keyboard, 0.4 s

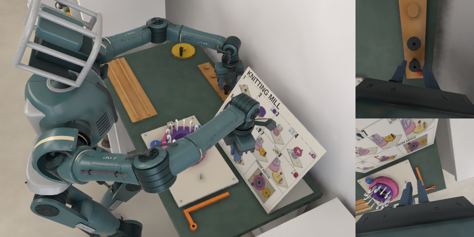R 175 921 678, 0 100 0, 29 0 -96, 14. L 207 1091 1161, 1 100 0, 99 -1 16, 42. Base. Camera 1143, 0 74 67, 100 0 0

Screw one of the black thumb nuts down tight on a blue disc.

L> f1 x40
